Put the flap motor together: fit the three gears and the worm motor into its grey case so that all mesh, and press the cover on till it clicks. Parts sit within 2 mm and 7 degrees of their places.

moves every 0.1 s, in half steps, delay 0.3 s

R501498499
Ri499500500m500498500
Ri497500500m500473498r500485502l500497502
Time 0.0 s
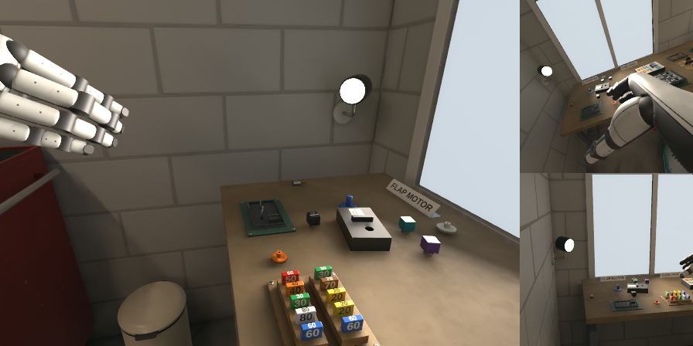C521 R430513351521560577596501473136t521485675i530648677m506649678r482650673l460647646e446452231

Ri494500500m501437479r501441491l502469509
Ri493500499m502424446r502417458l509424494
Rm503447440r503432425l510415454
Rm502479458r502470436l506448436
Rm501496484l501487452
Rm500498491r501500492l500500482
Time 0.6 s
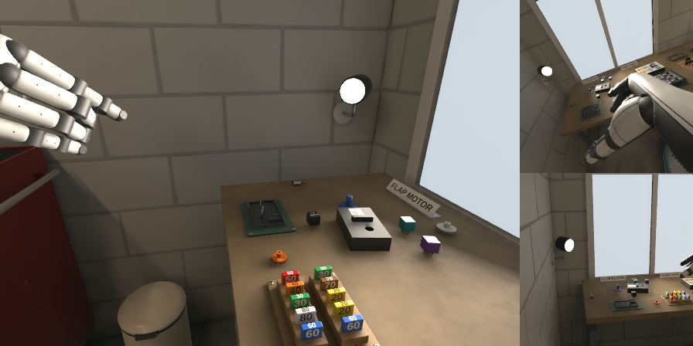C521 R430513351521560577596501473103t521484675i523645677m507572638r484572645l467586649e446452231

Rm500500494r501500497l501500497
Rl501500497 B501503500
Rl501500497 B502509500
Rl501500497 B504519500
Rl501501498 B506529500
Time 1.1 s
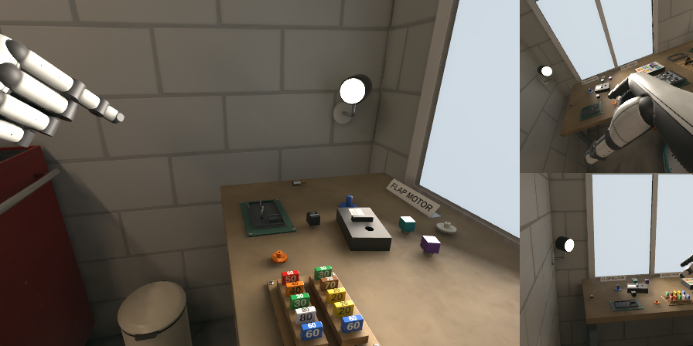C521 R430513351521560577596501473097t521484675i522643678m509562606r486557595l470554589e446452231

Rl500501499 B508538500
Rl500501499 B510546500
B512552500
B513557500
B514562499
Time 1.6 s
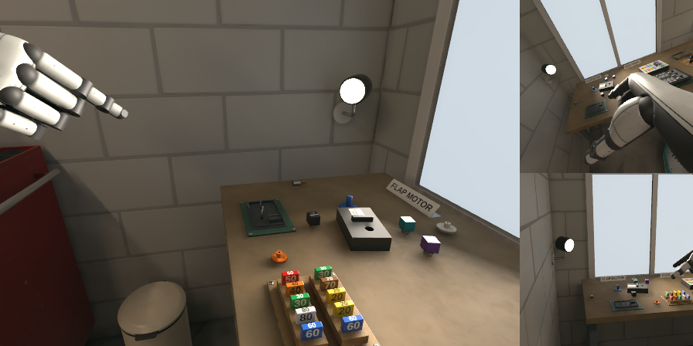C521 R426513365521560577596501473097t521484675i522643678m509562606r486557594l470555585e441452248

B514565499
B515567500
B515568500
B515567500
B514564500
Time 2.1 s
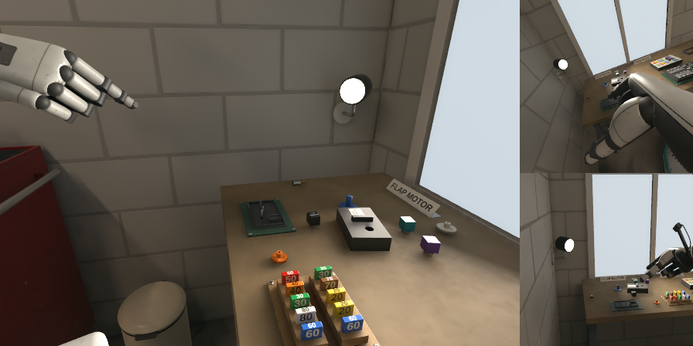C521 R417513397521560577596501473097t521484675i522643678m509562606r486557594l470555585e432452281

B513560500
B512555499
B511549499
B509541500
B507533500
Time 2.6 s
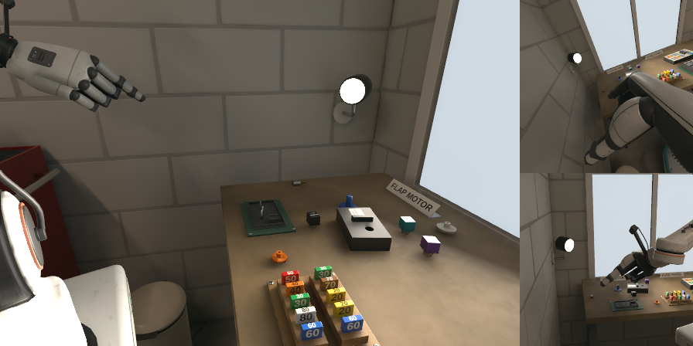C521 R407513431521560577596501473097t521484675i522643678m509562606r486557594l470555585e422452314

B506524500
B504515500
hold
hold
B500500500
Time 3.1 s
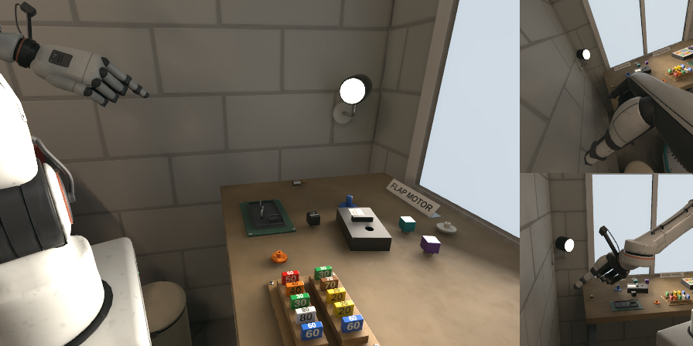C521 R402513450522560577596501472097t521484675i522643678m509562606r486557594l470555585e418452330

R500504500
R501518501e497518503
R503534500e499536501
R503546497e499544501
R501550499e497542503
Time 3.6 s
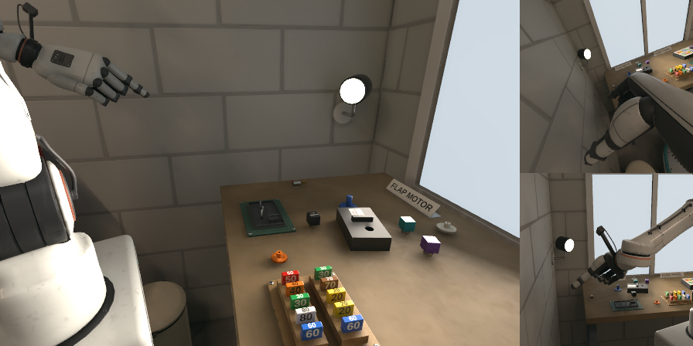C521 R401514450522560577596501472097t521484675i522643678m509562606r486557594l470555585e417453331

R501546499e497542503
R501542499e499542501
R501536499e500542500
R501532499e500542500
R501520499e501534499
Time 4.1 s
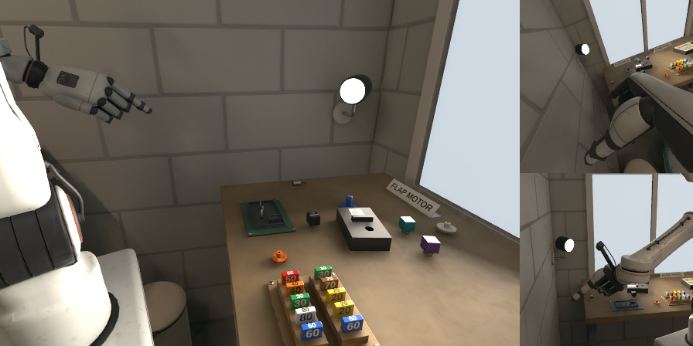C521 R401526451522560577596501472097t521484675i522643678m509562606r486557594l470555585e417465331

hold
hold
hold
hold
hold
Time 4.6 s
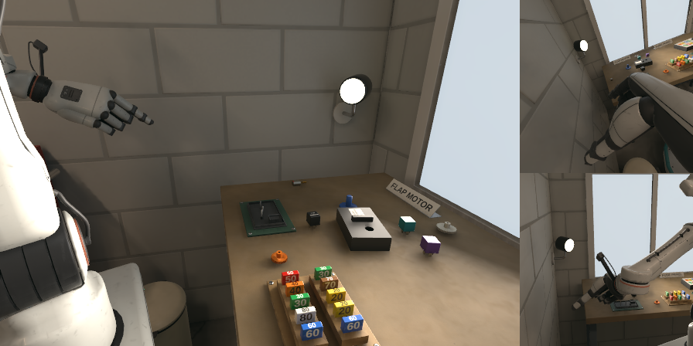C521 R401532451522560577596501473097t521484675i522643678m509562606r486557594l470555585e417471330

R516502496499506501500t500505501i500496500
R531506494497514500500t500511501i500491500
R550512493497524500500t500514501i500492499
R566518490496530501500t500513500i500494498
R583520487496534501500t500512500i500493499
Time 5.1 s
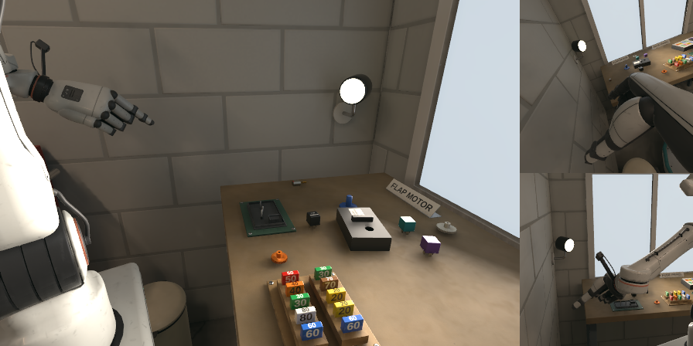C521 R404533450525561575595501468088t522490676i522637680m509562606r486557594l470555585e417471331

R595522485496536501500t500513500i500488500
R600524485496534501500t500513500i500487500
R605524483496534501500t500512500i500487499
R605524483496534501500t500509498i499487490
R606526485496534501500t500509493i500488484
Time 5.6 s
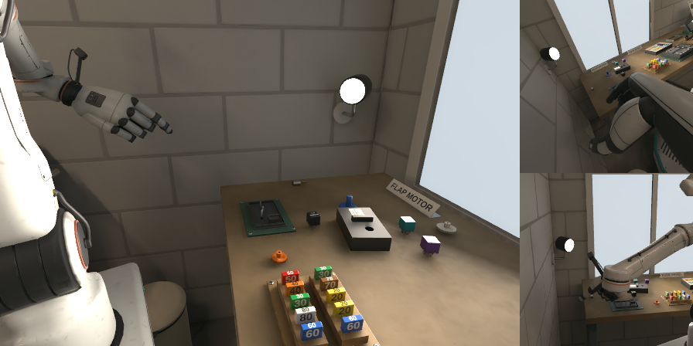C521 R428539446545564562581501441059t522512677i522620678m509562606r486557594l470555585e416472336

R603524485497532503500t500510485i502489482
R605524483497532503500t500507486i502490489
R605524483497532503500i502490495
R606526485497532503500t501506492i501491499
R606526485497532503500t502511494
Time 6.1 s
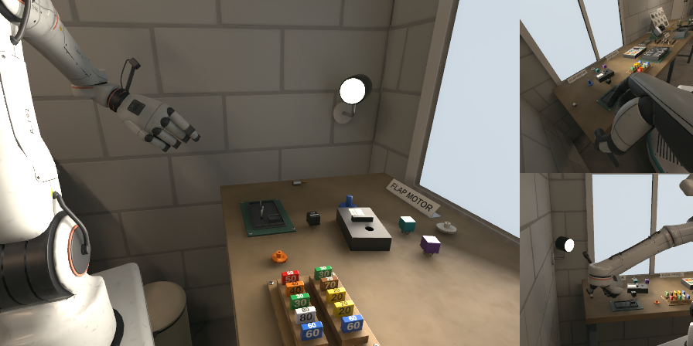C521 R457546441559568544560501420031t522528663i523599658m509562606r486557594l470555585e418473343

R606524485497532503500t502511496
R608524486497532503500t501508499
R609524485499532504500t500497499i500498499
R606526485499532504500t500497499i501496498m500500498r500501498l500501498
R606524485500532503500t501502500i500500499m500499500r499500500l500500499
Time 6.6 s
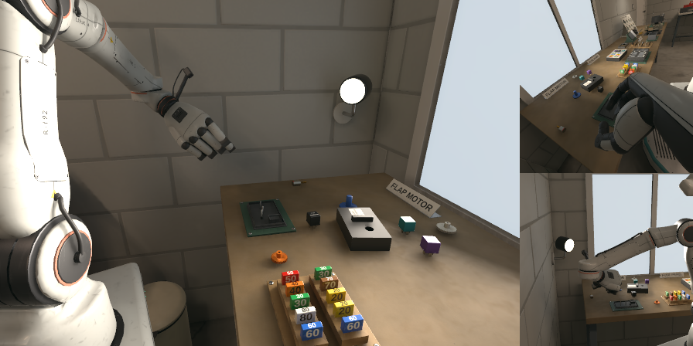C521 R486553436566571523533500406015t524541655i524591657m509562605r486557594l470555585e423476355

R606524485500530503500t500503500i500499500m500499500
R608524483500530503500t500506499i500497499m500500497r500500498l500500498
R606526485500530503500t500501500i500500501m500501500r500501500l501500500
R608526483500530503500t500501501i499502501m500501502r500500501l501500501
R606526485500530503500t500500501
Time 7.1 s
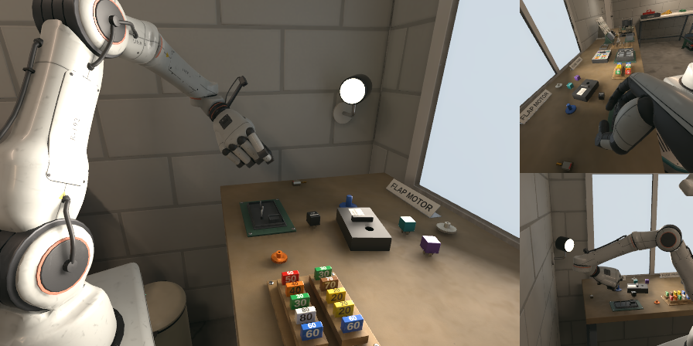C521 R515560431567574503504500400012t524541654i525589656m509561604r486557593l469555584e436484370

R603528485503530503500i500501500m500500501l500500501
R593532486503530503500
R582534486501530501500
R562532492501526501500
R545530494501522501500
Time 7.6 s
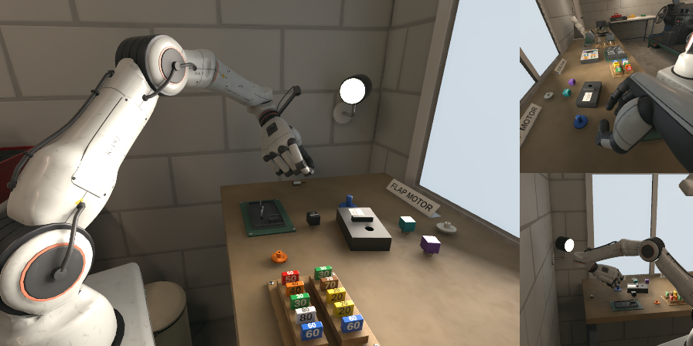C521 R543569426561578483474500403013t524543655i525591657m509562605r486557594l470555585e457503384

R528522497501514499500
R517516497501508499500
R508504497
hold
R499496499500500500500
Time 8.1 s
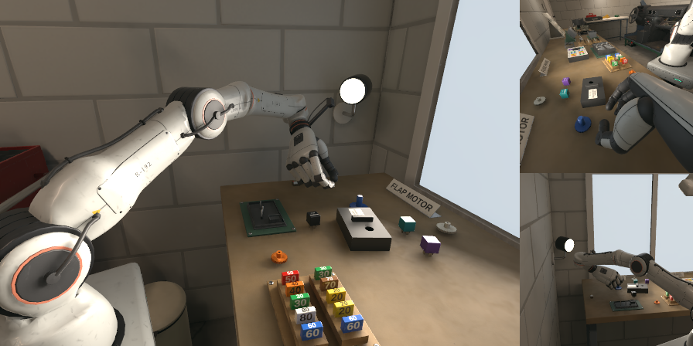C521 R554576424555579473456500410012t524543655i525591657m509562605r486557594l470555585e469522390

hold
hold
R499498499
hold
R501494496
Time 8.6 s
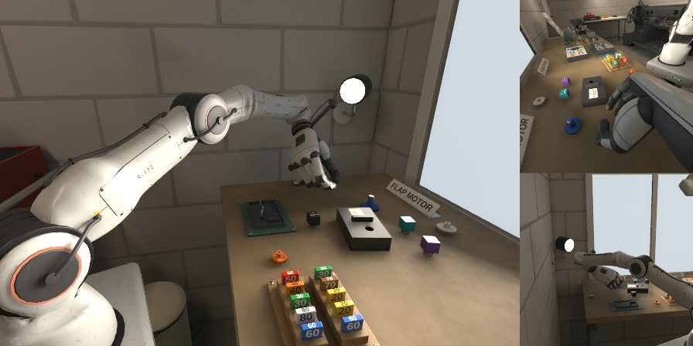C521 R554576424555579473456500410012t524543655i525591657m509562605r486557594l470555585e469523390

R504486493497500500500
R510476490
R516472490497500500500
R523472489
R520482492
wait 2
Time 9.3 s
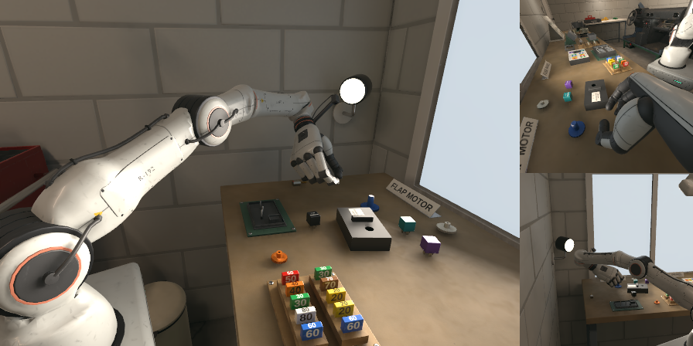C521 R557571423555579471456498410012t524543655i525591657m509562605r486557594l470555585e471526391

hold
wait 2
R499496496
R499496493
R499496493
hold
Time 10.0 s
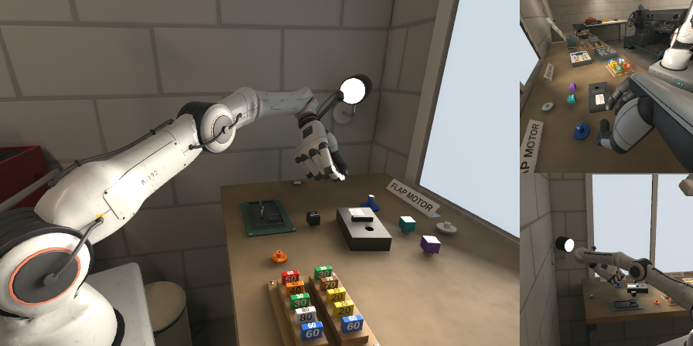C521 R559570422555578471456497410012t524543655i525591657m509562605r486557594l470555585e472528391

hold
R510510490
R521520484
R528528480
R528526483
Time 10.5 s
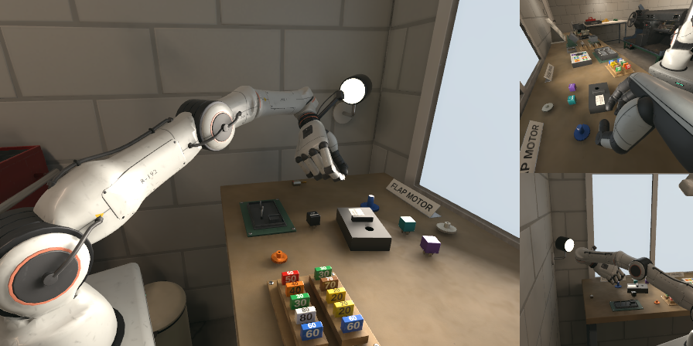C521 R559570422555578471456498410012t524543655i525591657m509562605r486557594l470555585e472527390

R527522484
R523520486t500503500i500497500
R517516489t500505500i500495500
R514512492i500495500
R508506494t500503500i500495500
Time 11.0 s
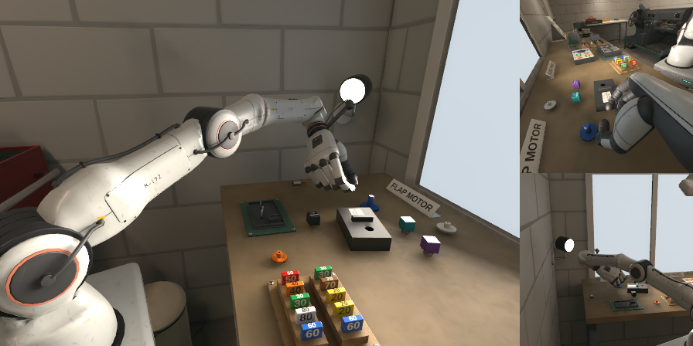C521 R567577418555578471456497410012t524543655i525591657m509562605r486557594l470555585e476532389

Rt500502500i501495500
Rt500502500i501495500
Rt500503500i501494500
R499498496t500504500i500494500
Rt500504500i500494500
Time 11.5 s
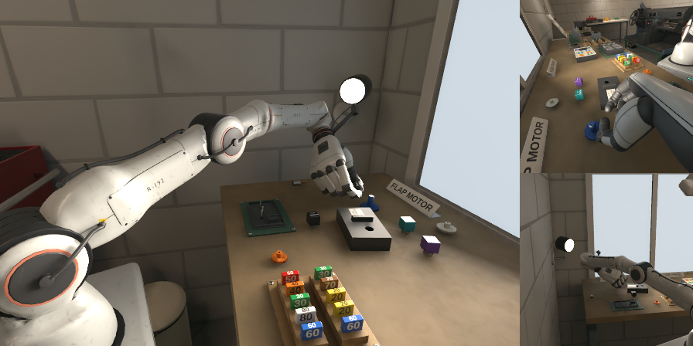C521 R570580417555578471456497410003t524548655i526584657m509562605r486557594l470555585e478534389

Rt500504500i500495500
Rt500504499
Rt500505499
Rt500505500i500498499
Rt500498500i499504499
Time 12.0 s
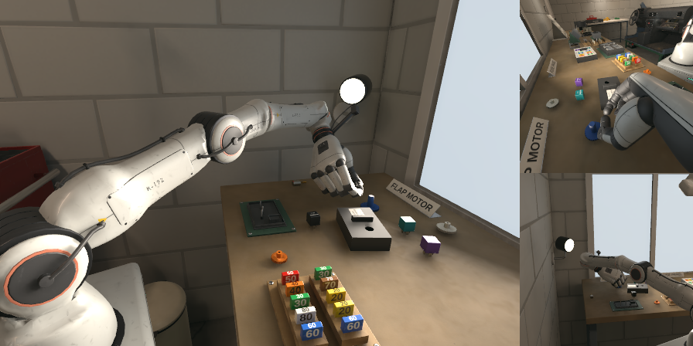C521 R570579416555578471456497410000t524554655i526576658m509562605r486557594l470555585e477533389

Rt500492500i499509499
Rt500486500i498514499
hold
Ri499507500
hold
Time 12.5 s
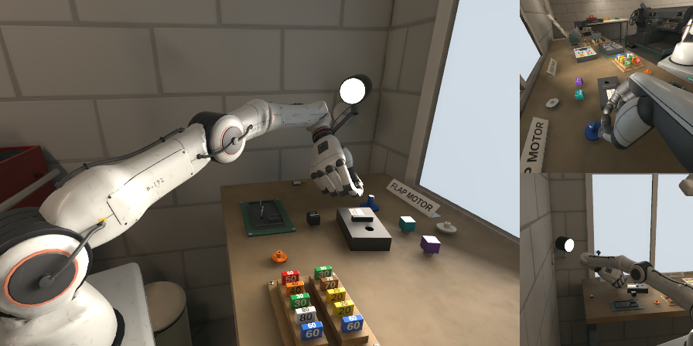C521 R570580416555578471456497410000t524552655i526582657m509562605r486557594l470555585e477533389

hold
hold
R497496497
R490490501
R482480507
R470472513
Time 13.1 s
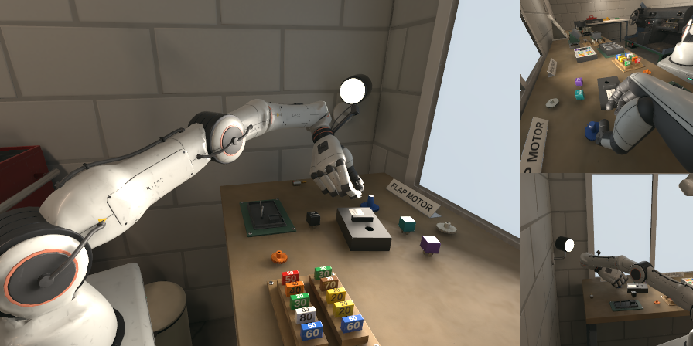C521 R569579416555578471456497410012t524543655i524591657m509562605r486557594l470555585e477533389

R465468513
R466468511
R470472510
R477480506
R483486503
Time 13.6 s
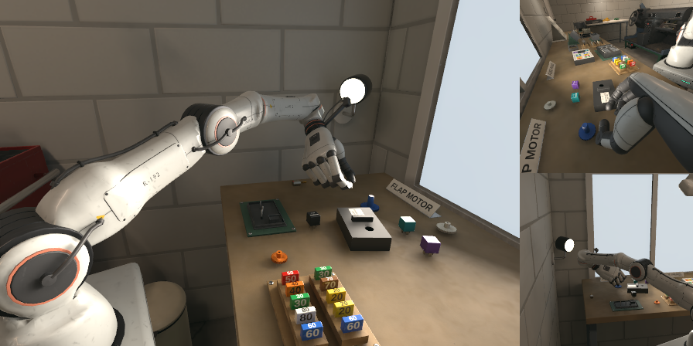C521 R562572420555578471456498410012t524543655i524591657m509562605r486557594l470555585e473528390

hold
R497496497
hold
hold
R511510492
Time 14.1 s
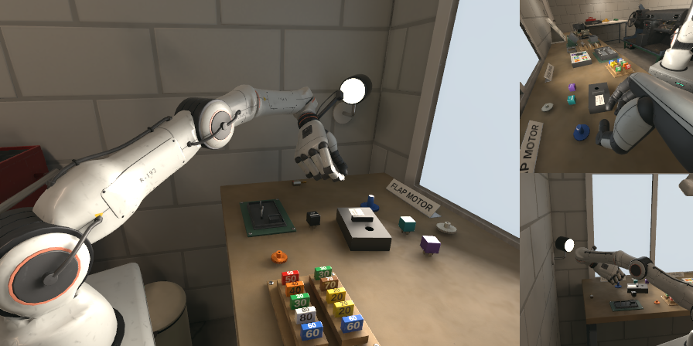C521 R559570422555578471456497410012t524543655i524591657m509562605r486557594l470555585e472526390

R523520486
R530528482
R530526482
R527522484
R523520486t500504500i500497500
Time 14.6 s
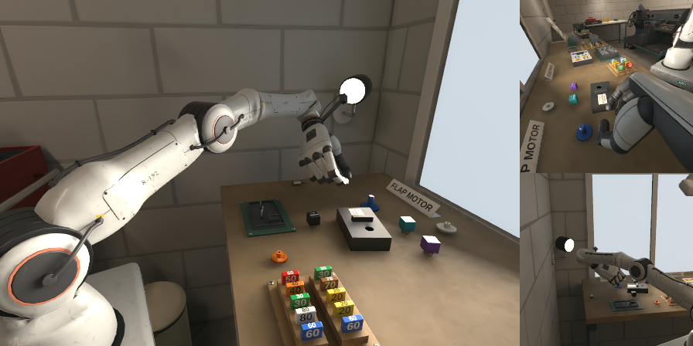C521 R562573420555578471456497410012t524543655i524591657m509562605r486557594l470555585e473528390

R520516489t500507500i500495500
R516512490t500506500
R508506494i501495500
R501500496i500495500
Rt500501500i500495500
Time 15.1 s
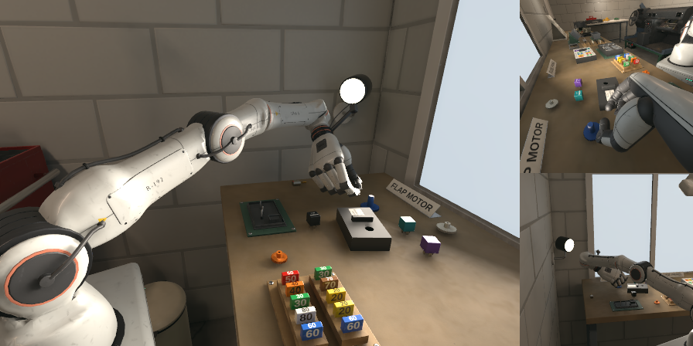C521 R569579417555578471456497410005t524549655i525587657m509562605r486557594l470555585e477534389

Rt500503500i500495500
Rt500504500i501494500
Ri501494500
Rt500504499i501494499
Rt500504499i500495499
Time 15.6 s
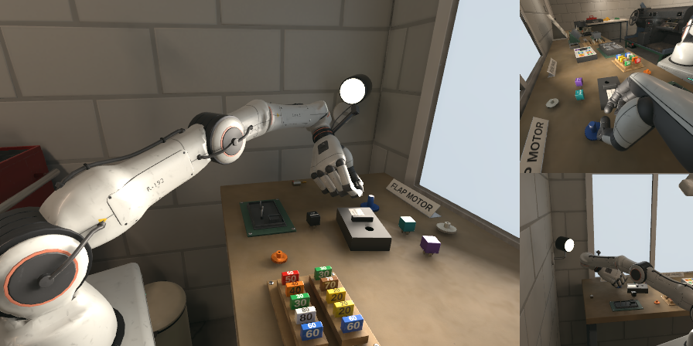C521 R570579416555578471456497410000t524552655i526580657m509562605r486557594l470555585e478534389

Rt500504500
Rt500504500
Ri500499500
Rt500499500i500503500
Rt500491500i499510500
Rt500485501i498514499
Rt500487500i498512499
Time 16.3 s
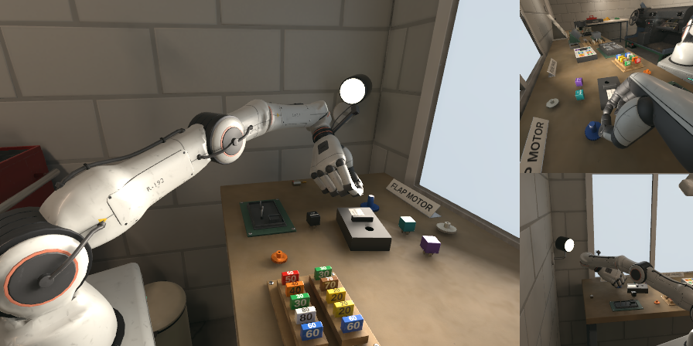C521 R570579416555578471456497410000t524557655i526576658m509562605r486557594l470555585e478533389

Rt500493499
hold
hold
hold
hold
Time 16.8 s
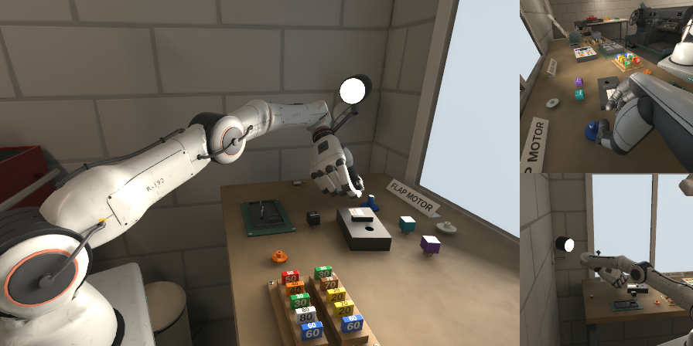C521 R570579416555578471456497410013t524542654i525591656m509562605r486557594l470555585e478534389

R499496499
R490490501
R480482506
R469472511
R463468514
R466468514
R472472508
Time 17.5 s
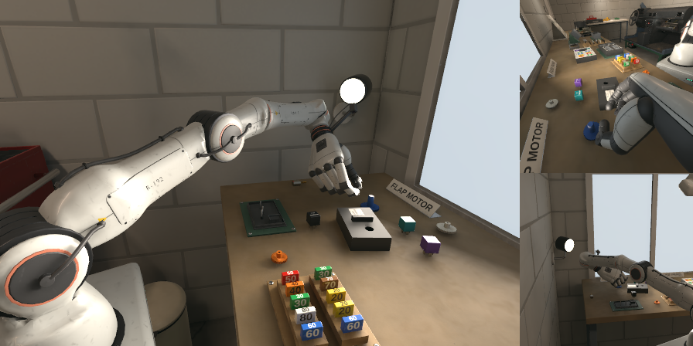C521 R568578417555578471456498410013t524542654i524591656m509562605r486557594l470555585e476532389

R479480504
R483486503
R492494500
R497496497
hold
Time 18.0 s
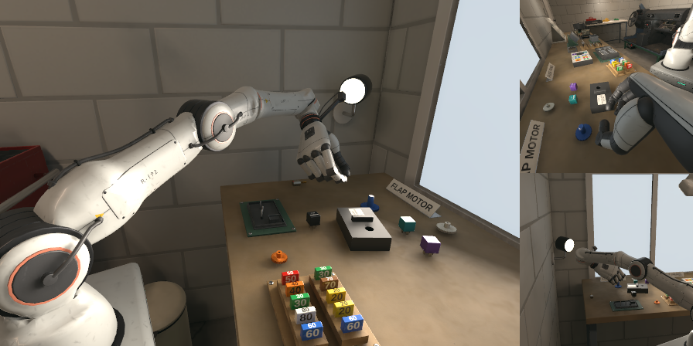C521 R560570422555578471456498410013t524542654i524591656m509562605r486557594l470555585e472526390

hold
R510510490
R523520483
R530528482
R528526483
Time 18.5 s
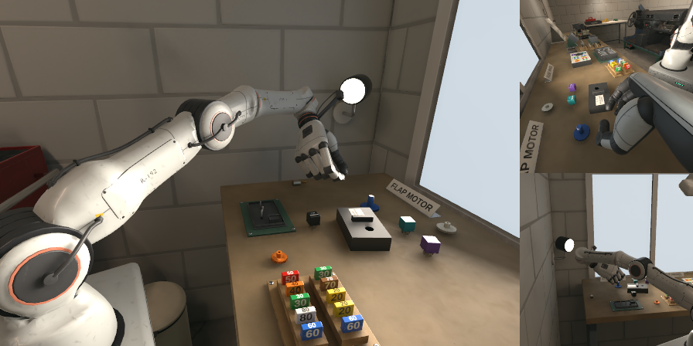C521 R559569422555578471456498410013t524542654i524591656m509562605r486557594l470555585e472527390

R527524484
R523520486t500504500i500498500
R518516490t500507500i500495500
R516510490t500506500
R510506493i501495500
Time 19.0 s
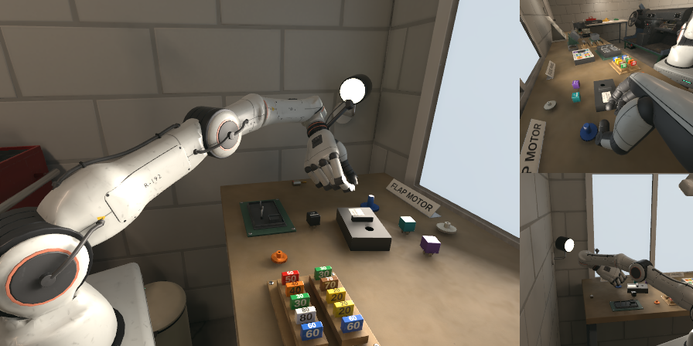C521 R567577418555578471456497410013t524542654i525591656m509562605r486557594l470555585e476532389

Ri500495500
Rt500501500i500495500
Rt500502500i500495500
Rt500503500i500495500
Rt500504500i500495500
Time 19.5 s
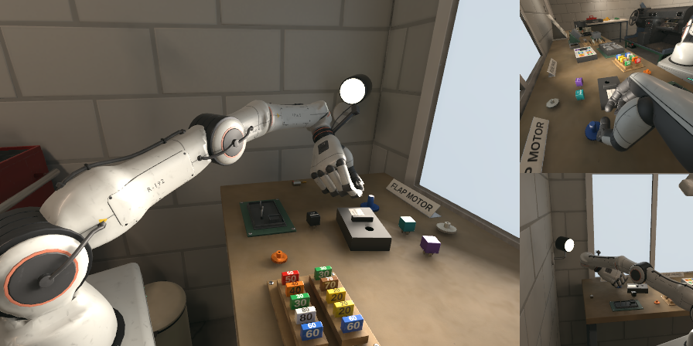C521 R570579417555578471456497410003t524549654i525584657m509562605r486557594l470555585e478534389

Rt501504500i501495500
Rt500504500i501494500
Rt500504500
Rt500504500
Rt500499500i499505499
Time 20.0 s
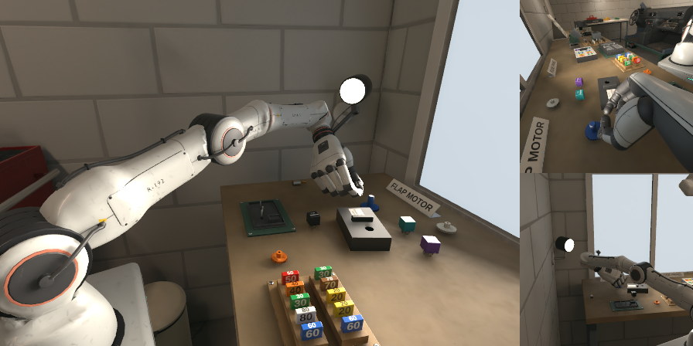C521 R570579417555578471456497410000t524554655i526577657m509562605r486557594l470555585e478534389

R497496494500494500500t500492500i498510499
R496494496500488500500t500486500i498515499
R493490499503482500500
R492492497503478500500
R492490497503474500500
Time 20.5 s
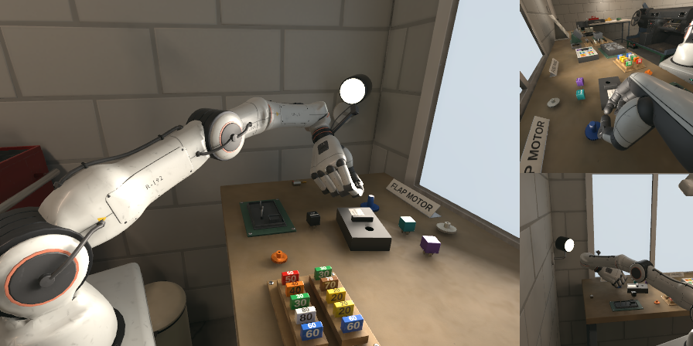C521 R570579416556578473460497408003t524549655i525585657m509562605r486557594l470555585e476528388

R492490497503472503500
R492488497503474503500
R492490497501476501500
R493492499503478500500
R494492497503482500500
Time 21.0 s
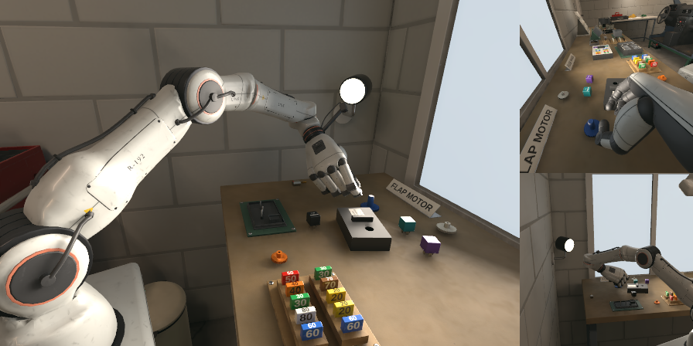C521 R568578417560579486480499402013t524542655i525591656m509562605r486557594l470555585e469511382

R496492496501486501500
R497496497501492501500
hold
hold
R511508497500500500500
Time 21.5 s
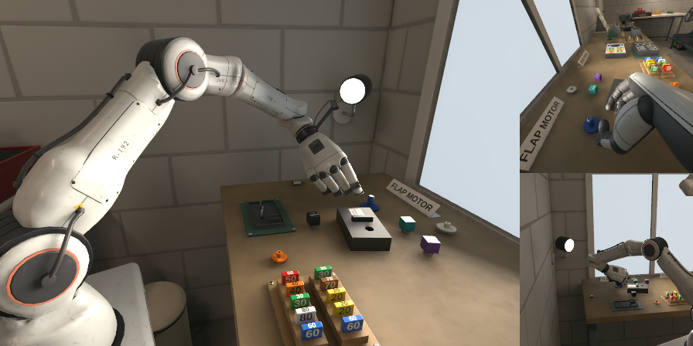C521 R567576418561579499498500400013t524542655i525591656m509562605r486557594l470555585e463499376

R525520497
R534528497
R534526497
R530524496
R525520497t500504500i500497500
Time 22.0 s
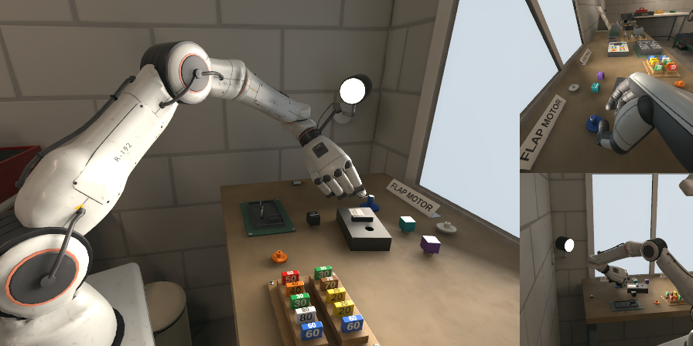C521 R572580418561579498498500400013t524542655i525591656m509562605r486557594l470555585e466503377

R521516499t500507500i500495500
R517512497
R508506497i501495500
Ri501495500
Rt500502500i501495500
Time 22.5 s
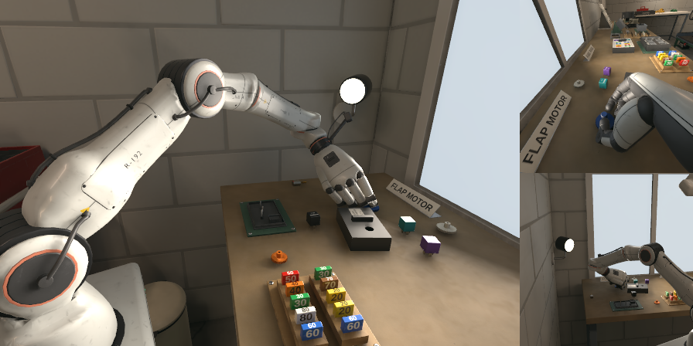C521 R579586418561579498498500400005t524548655i525587657m509562605r486557594l470555585e470509379

Rt500499500i500498500
Rt500501498i500498498m500500499r500500499l500500499
Rt501504497i501496497m500500496r500500496l501500496
Rt501506497i501495497m500500495
Rm500500495r500500496l501501496
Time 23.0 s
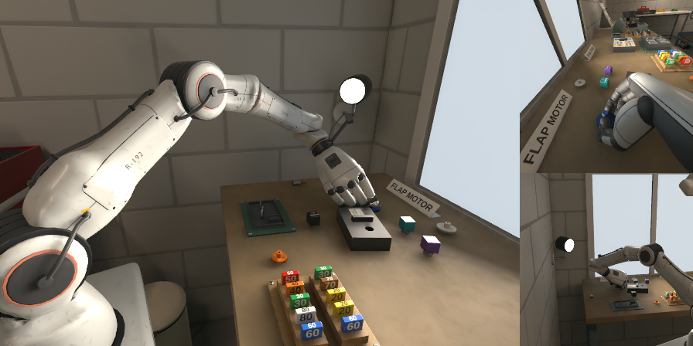C521 R579586418561579499498500400003t524548655i526583657m509562605r486557594l470555585e470509379

R500498497t501506498i501494498m500500495r500500496l501501496
Rm500500496r500501496
R500496497t501506498i501494498m500500496r500501496l501501497
R499480499t501507497i501493497m500500496r500501496l500501497
R493462499500498500500m500500496r500501496l500501497
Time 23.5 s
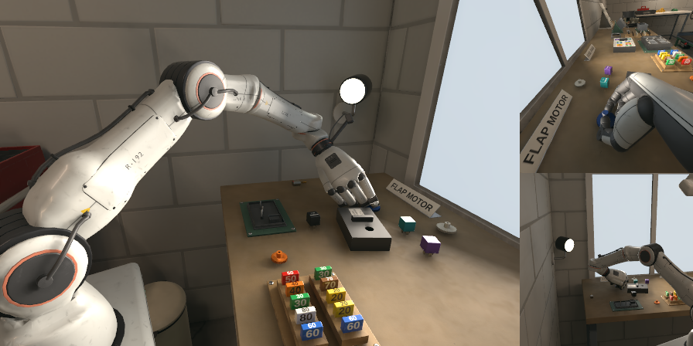C521 R579586418561579499498500400001t525550654i526582656m509562597r486557587l470557578e470509379

R472452497500494500500m500500496r500501496l500501497
R449450494500490500500
R426456494500484500500m500502498r499502498l500501498
R411466493500480500500
R400480493500478500500
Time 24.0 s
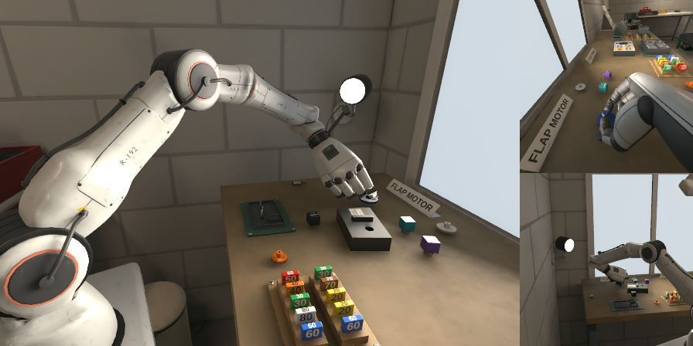C521 R573577418562579501502500400000t525550654i526581656m509562591r486558581l469558574e465500375

R398490491500476500500t501507498m500501499r500502499
R398498491500474503500
R401498491500474503500
R401498491499474501500
R398498491499474501500
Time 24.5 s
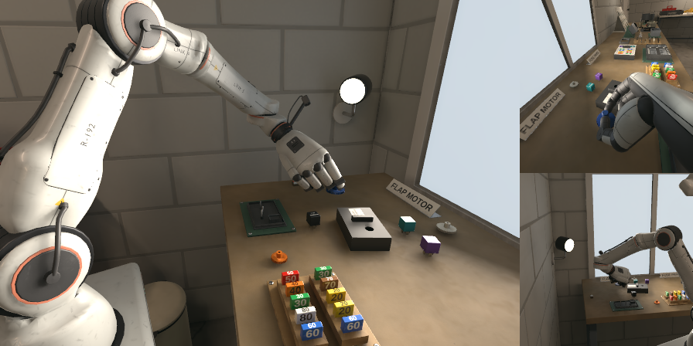C521 R547573417560578516525500403002t525550654i526581656m509564589r486561580l469559572e446482361

R401496491500474503500
R404498491500474503500
R410500491500476503500
R421502494500478503500
R434506496500482503500
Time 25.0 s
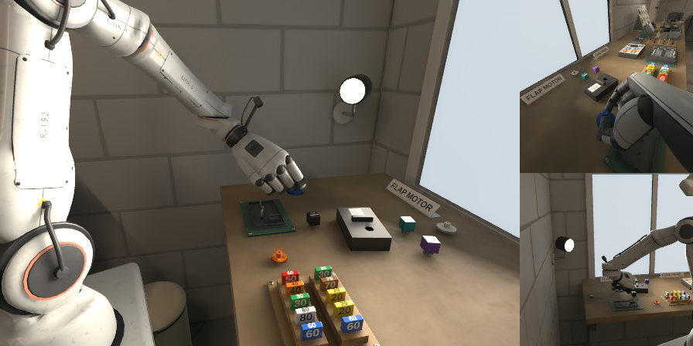C521 R520573416555578530548500412002t525550654i526582656m509565589r486561580l469559572e430473344

R446510497500486503500
R463510497499490501500
R476508499499492501500
R489504497
hold
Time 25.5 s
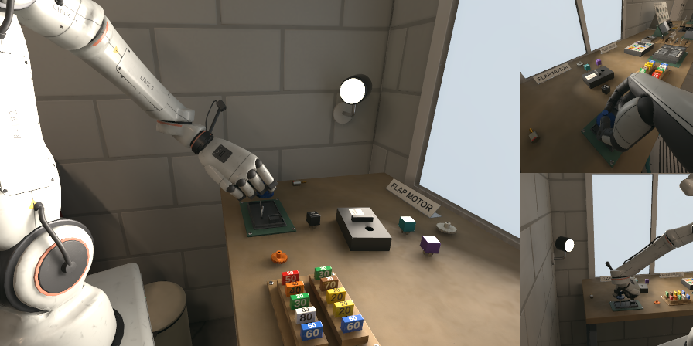C521 R502575416549578538561500421002t525550654i526582656m509565589r486561580l469559572e424471334

hold
hold
hold
R500500500
R501500501
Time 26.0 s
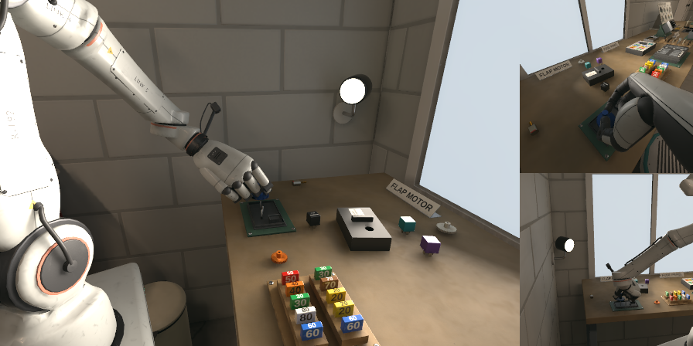C521 R501576416548579539563500422002t525550654i526582656m509565589r486561580l469559572e424471333

hold
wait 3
R500502497
R501506496
R503508497
R501510499
